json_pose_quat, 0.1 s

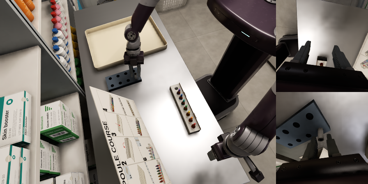R 595 -127 65, 19 29 -94, -86 51 -1, 28. L 512 390 122, 0 1 -100, 97 -24 0, 62. Base. Camera 772 361 794, -16 -46 -87, -87 48 -9
{"right": {"position": [0.595, -0.127, 0.065], "rotation": [0.156, -0.487, 0.855, 0.083], "gripper": 0.028}, "left": {"position": [0.512, 0.390, 0.122], "rotation": [0.001, -0.788, -0.616, -0.003], "gripper": 0.062}, "base": [0.000, 0.000, 0.000]}

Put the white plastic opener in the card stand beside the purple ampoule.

{"right": {"position": [0.596, -0.127, 0.065], "rotation": [0.155, -0.487, 0.855, 0.083], "gripper": 0.013}}
